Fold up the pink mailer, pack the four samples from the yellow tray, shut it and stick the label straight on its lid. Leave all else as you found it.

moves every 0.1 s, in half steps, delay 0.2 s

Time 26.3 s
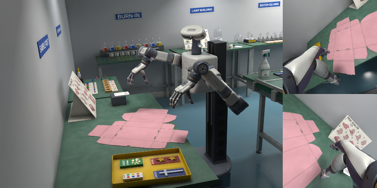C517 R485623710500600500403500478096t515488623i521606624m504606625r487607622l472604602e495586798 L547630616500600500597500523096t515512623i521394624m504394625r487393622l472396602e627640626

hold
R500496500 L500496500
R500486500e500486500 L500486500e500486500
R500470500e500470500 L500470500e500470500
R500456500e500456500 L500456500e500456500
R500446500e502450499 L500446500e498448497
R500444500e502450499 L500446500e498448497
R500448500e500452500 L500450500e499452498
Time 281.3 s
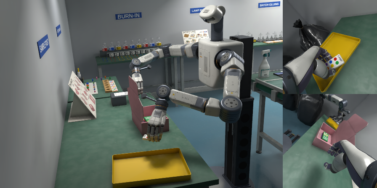C517 R487642718502598482510482402036t515522624i521572625m504572625r488573622l473575609e543586800 L504649563488599504537500593036t515479624i521428625m504428625r487428621l472431609e594616549

L552490608502532498500
L543492611500532500500
L532494615500532498500
L515496619502534498500e453530533
L498496620502534500500t500491498i499505499e438530543
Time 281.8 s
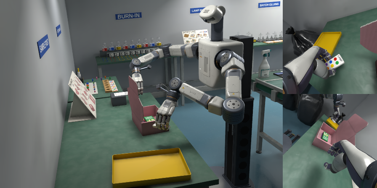C517 R487642718502598482510482402036t515522624i521572625m504572625r488573622l473575609e543586800 L517647589490599507559500580036t515479624i521428625m504428625r487428621l472431609e596618549

L482500619500534500500
L470502616500534500500
L463502615500534500500
L459502614502532500500e426516565
L459502612502532500500
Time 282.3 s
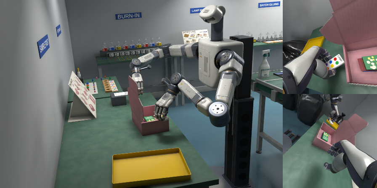C517 R487642718501598482510482402036t515522624i521572625m504572625r488573622l473575609e543586800 L517646617493599510579500561036t515479624i520428625m504429625r487429621l472431609e581626561

L459506612502532500500t500489498
L460514610500532500500t500488498i500506499
L459530602500530500500t501486498i500507499m501504499
L463560572500522500500m501505499e482514541
L470586537502512500500i500508499e507520518
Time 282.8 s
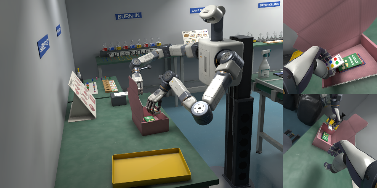C517 R487643718501598482510482402036t515522624i521572625m504572625r488573622l473575609e543586800 L507648645496599512593499537036t515479624i520428625m504429625r487429621l472431609e565629577

L484580511t500486497
L494554501
L500524498
Lt499491498i500505499m500504499
hold
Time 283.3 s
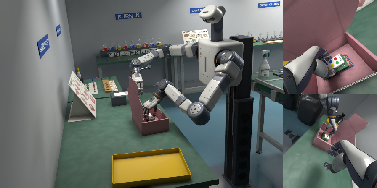C517 R487643718502598482510482402036t515522624i521572625m504572625r488573622l473575609e543586800 L501663655497599512596499527035t516478624i521428625m504428625r487429621l472431609e564633583

hold
Lt500490498
hold
hold
L500500498
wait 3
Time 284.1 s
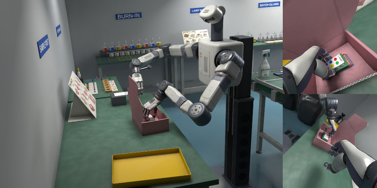C517 R487643718501598482510482402036t515522624i521572625m504572625r488573622l473575609e543586800 L501664655497599512596499527036t515479624i521428625m504429625r487429621l472431609e565634583

R502482488500510500500 Lt500492499i500504499m500503499r501500500
R505466475500518500500 Lt500497500i500501500m500501500r501500500
R509452465500524500500 Lt500501500i500499500m500499500r500499500l500499500
R509454465500524500500 L500498500t500503500i500497500m500496500r499497500l500496500
R509454467500524500500 L500488500t500505500i500495500m500495500r499494500l500494500
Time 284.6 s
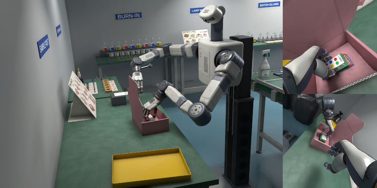C517 R488637715500598482501482402036t515522624i521572625m504572625r488573622l473575609e544584801 L501664655497599512596499527038t515480625i521427625m504428625r488428621l472431609e565634583

R506456469500524500500 L500474500i500495500m500494500r500494500l500489500
R507454467500524500500 L500444500
R507454467500524500500 L500422500498502500500m500498500
R509454467500524500500 L506414499490508500500e458460504
R509454467498524500500 L515426499482514498500
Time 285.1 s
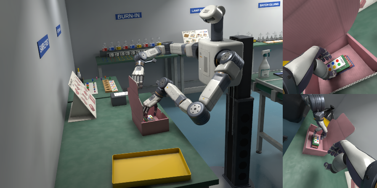C517 R489627707497598483483483403036t515522624i521572625m504572625r488573622l473575609e545581802 L501657654497599512596500527049t515485625i521422625m504421625r487422621l472420609e563632583

R507454467498526500500e493476495 L518452491482526498500e475472501
R507454467500526500500 L516474483490534500500e505474464
R507454467500524500500 L512490472496540501500
R509454465500524500500 L510494469500540502500
R509454465500524500500 L511500474500542502500
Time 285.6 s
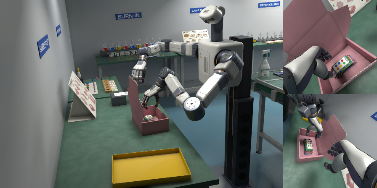C517 R491616700493598484463482409036t515522624i521572625m504572625r488573622l473575609e543576801 L504644652499600502600501509049t515485625i521422625m504421625r488422621l472419609e557625581

R507454467500524500500 L509500475502540502500
R507456467500524500500 L509500475502540502500
R505458464500524500500 L507500473504540503500
R506460462500524498500 L510502471502542502500
R502462462500524498500 L508502471502540502500
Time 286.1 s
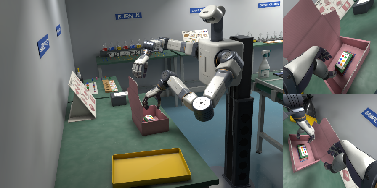C517 R493605691490598485446482418036t515522624i521572625m504572625r488573622l473575609e538571797 L506644646498600503597503475049t515485625i521422625m504421625r488422621l472419609e566620567

R500466459500526498500 L507502473502540502500
R498470457500524498500 L507502473504540503500
R497472454500524498500 L509502473503540505500
R495476454502524498500 L509500473503540505500
R491478451502524498500 L507500473502540502500
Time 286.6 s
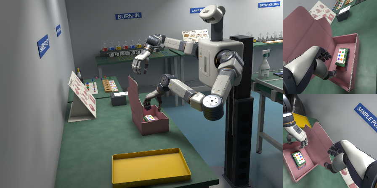C517 R493597682489599488430484430036t515522624i521572625m504572625r488573622l473575609e530564788 L508644639497600505582506444049t515485625i521422625m504421625r488422621l472419609e575615557

R489482451502524498500 L506500473502542502500
R488486449501524496500 L507502473502540502500e516476481
R488488449503524496500 L507502473501540504500
R486488446503524496500e474464425 L508502471501540504500
R487490444502524498500e477468424 L509502473502542502500
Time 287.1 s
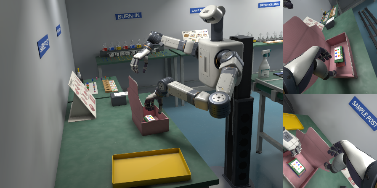C517 R491592670489599492417486446036t515522624i521572625m504572625r488573622l473575609e521557773 L510644633497600508559508420049t515485625i521422625m504421625r488422621l472419609e581610551

R484490446503524496500 L509502473502542502500
R484492446503524496500 L507508475502538502500
R480494447503522495500 L503540484502526502500
R478500449504522493500 L501576494
R468512455504516489500 L502598500
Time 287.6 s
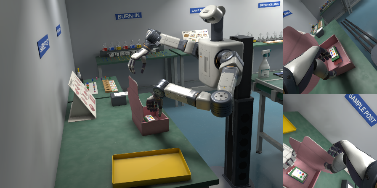C517 R487590657491600496408490463036t515522624i521572625m504572625r488573622l473575609e515551754 L512645626497599510530511405049t515485625i521422625m504421625r488422621l472419609e583608549

R464524466505510485500 L500594500
R471522484 L500562500
R487512495501502494500
hold
hold
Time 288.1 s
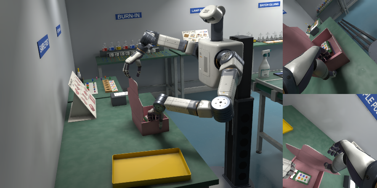C517 R481593649500600500404500472036t515522624i521572625m504572625r488573622l473575609e513551740 L512664626498599511527511404049t515485625i521422625m504421625r488422621l472419609e585616552

hold
hold
hold
R498500502
hold
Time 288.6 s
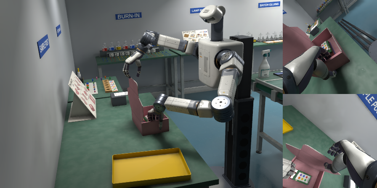C517 R481593649500600500404500473036t515522624i521572625m504572625r488573622l473575609e512551739 L513664626497599511527511404049t515485625i521422625m504421625r488422621l472419609e585616552

hold
hold
R498512500t500505500i500495500m500494500r500494500l500495500 Lt500494500i500505500m500505500r500505500l500505500
R496526499t500511500i500489500m500488500r500488500l500488500
R496534499i500489500e496510497 Lt500494500i500505500m500505500r500505500l500505500
R496534497t500503500i500499500m500500499r500495500l500495500e498508500 Lt500495500i500505500m500505500r500505500l501505500
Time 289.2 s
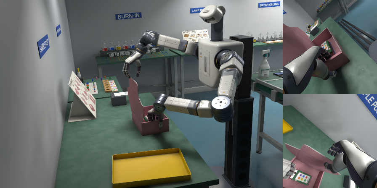C517 R480594649500600500404500473034t516523624i521571625m504571625r488571622l473574609e512552739 L513664626497599511527511404047t515484625i521423625m504422625r488423621l472420609e585616552

R496532497t499501500i500498500m500498500r500498500l500498500 Lt500495500i500505500m500505500r500505500l501505500
R498534500t499502500i500498500 Lt500496500i500505500m500505500r500505500l500505500
R498534500 L500500500t500495500i500505500m500505500r500505500l500505500
R498536500t501506499i500497499m500499499 Lt500495500i500505500m500505500r500505500l500505500
R498536500t500501500i500499500m500499500 Lt500495500i500505500m500505500r500505500l500505500
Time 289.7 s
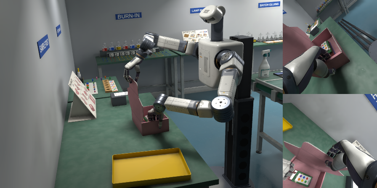C517 R479603649500600500404500473014t515532624i521561625m504561625r488561622l473563609e511556739 L513664626497599511527511404028t515475625i521432625m504432625r488432621l472430609e585616552

R500534500t501504499i500497499m500498499 Lt499495500i500505500m500505500r500505500l500505500
R502534500t501509497i500495498m500497499 Lt499495500i500506500m500505500r500505500l500505500
R500534500t500498501i500501501m500501501 Lt500495500i500506500m500505500r500505500l500505500
R500534500m500502501 Lt500494500i500506500m500505500r500505500l500505500
R500534500i500504501 Lt500494500i500506500m500505500r500505500l500505500
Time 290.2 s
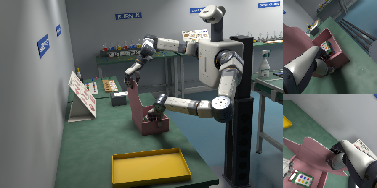C517 R479610649500600500404500473005t516538623i521557624m504558624r488561622l473563609e510559739 L513664626497599511527511404014t515468625i521439626m504439625r488439621l472437609e585616552

R502532500i500501500 Lt500499500i500501500m500505500r500502500l500505500
R502530500499500504500e498508500 Lt501493497i500504498m500501499l500506500
R502520500497500516500 Lt501485495i500507497m500502498r500502499l501501500
R504508501492500529500 Lt502478492i499510496m500503498r500503499l501502499
R508506502489500536500 L500506498t502477491i499511496m500504498l501503499
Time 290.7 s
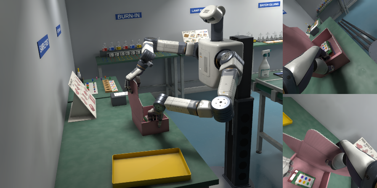C517 R479618649499600500404499473012t515533624i521560625m504560625r488561622l473563609e510563739 L513664626497599511527511404007t515466625i521444626m504444626r487444622l472444610e585616552

R508506502488500540500 L500510500m500505498l501503499
R506508501488500540500e499512504
R504510501488500540500t500502500e498514500 Lt502479492r501503499
R502510500488500540500t500503499e497520493
R502512500488502540500t500505499e495524493
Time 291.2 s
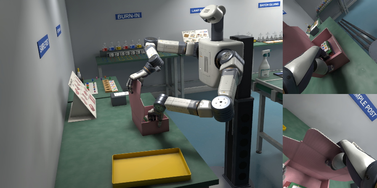C517 R480618649471595492408470474015t515531625i521560625m504560625r488561622l473563609e510564741 L513664626497599511526511404005t515464624i521445625m504444625r487444622l472443610e585616552

R500514500487502542500e495530487
R500510500488500538500t501506499e496528489
R506492501492500519500e499506496 Le500496498
R509470504498500498500t501505499
R511448504503502484500
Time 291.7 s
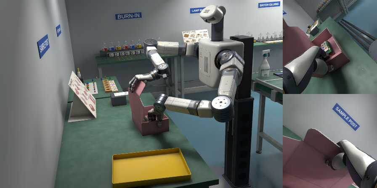C517 R480618649443580484423441477013t515532625i521560625m504560625r488561622l473563609e509569740 L513664626497599511526511404005t515464625i521445625m504444625r488444622l472444610e585616552

R511442504506502479500
R514440503506500481500e510454512
R512444502504500482500t500498500e510456512
R510464502t499497501
R504486501
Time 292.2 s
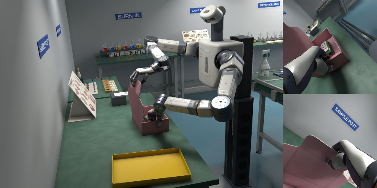C517 R484608650451586486417449477009t516537624i521560625m504560625r488561622l473563609e510562743 L513664626497599511526511404005t515464625i521445625m504444625r488444622l472444610e585615552

hold
hold
R498500500503500496500t500506500i500495500m500495500r500495500l500495500
R500500500503500495500
Rt500506500i500494500m500495500r500495500l500494500
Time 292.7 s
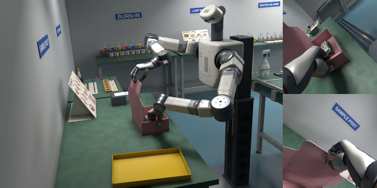C517 R485603650455588487415453476012t515534625i521560626m504560625r488561622l473563609e511558743 L513664626497599511526511404005t515464625i521445625m504444625r488444622l472444610e585615552

R502502500t500506500i500494500m500495500r500494500l500494500
R506506501496500509500t500502500m500495500
R511510504494500521500t501509497i500497498m500499499r500498499l501499499
R513516505493500527500t502516493i499495497m500499498r500497499l501498499
R515518505492500529500t502521491i499493496m501498498
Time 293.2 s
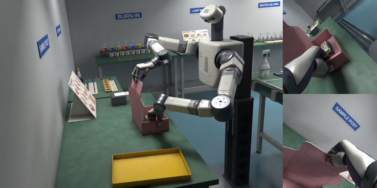C517 R486603651453587487416451476000t515538626i521553626m504553626r487553622l472555610e511558743 L513664626497599511526511404005t515464625i521445625m504444625r488444622l472444610e585615552

R519526506491500533500t502519492r501497499l500499500e492524478
R527534507489500536500t502518493m500496498r501495498l501498499e493530466
R527542507488502538500i499491497m500496498l501497499e490538457
R523548507488502540500t502516494i499490496e489546453
R515550505488500540500l500498500
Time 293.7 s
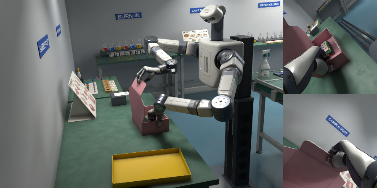C517 R491606652431570481433429480000t515542624i521554625m504555625r487555623l473557609e510562740 L513664626497599511526511404005t515464625i521445625m504444625r488444622l472444610e585615552

R511550504488500538500e494568460
R506550501488500538500e496594477 Le500502500
R502550500488500538500e503630505
R498548500488500538500e511634516
R496538499489500535500e515610517
